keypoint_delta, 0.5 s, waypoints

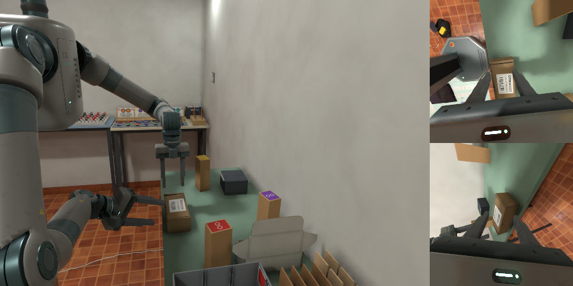R -191 525 798, 65 46 60, -47 87 -16, 71. L -155 500 971, 2 100 -5, 97 0 26, 63. Base. Camera 619, 1 31 95, 100 -3 0

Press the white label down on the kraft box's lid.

R542489434472518531434514525 L459460598523496479490496470 B500500500
